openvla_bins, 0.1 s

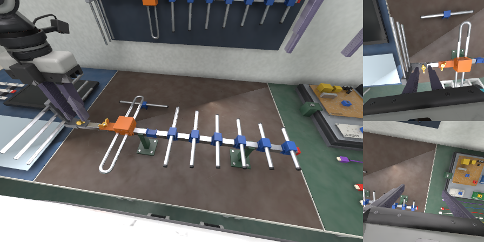R 348 -183 350, 0 62 78, 99 11 -9, 128. L -294 -17 390, -2 70 71, 100 8 -5, 30. Base. Head 8 52. Camera 434, 0 -62 -78

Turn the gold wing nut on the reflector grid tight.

128 128 128 128 128 128 255 128 128 127 133 122 121 59 128 128 128 128 128
